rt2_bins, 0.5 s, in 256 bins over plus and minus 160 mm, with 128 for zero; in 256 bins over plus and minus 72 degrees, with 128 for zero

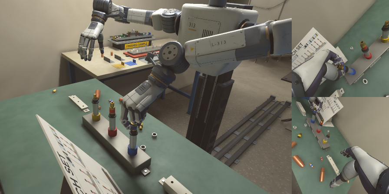R 465 -301 231, 0 0 -100, 86 50 0, 96, tips 15 -12 123, 21 106 124, 4 106 125, -13 107 122, -28 104 102. L 573 126 152, 0 0 -100, -98 21 0, 11, tips 16 -34 124, 24 -60 125, 6 -60 125, -10 -41 57, -22 -41 53. Base. Camera 879 489 502, -60 -64 -48, -75 66 7

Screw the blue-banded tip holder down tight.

0 128 128 128 128 128 128 0 128 128 128 128 128 128 128 128 128 128 128 128 128 128 128 128 128 128 128 128 65 255 128 128 128 128 129 128 129 129 128 128 127 127 128 127 127 128 128 128
